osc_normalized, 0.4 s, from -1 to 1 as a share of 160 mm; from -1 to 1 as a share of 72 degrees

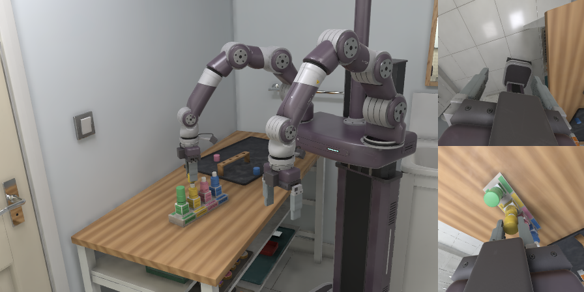R 488 -296 157, 1 0 -100, -24 -97 0, 30. L 482 172 212, 0 0 -100, 0 -100 0, 94. Base. Camera 1182 909 742, -53 -78 -32, -82 58 -5

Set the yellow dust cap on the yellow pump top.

[0.000, -0.003, -0.115, 0.000, 0.000, 0.000, 0.48, 0.000, 0.000, 0.000, 0.000, 0.000, 0.000, -1.00, 0.000, 0.000, 0.000]
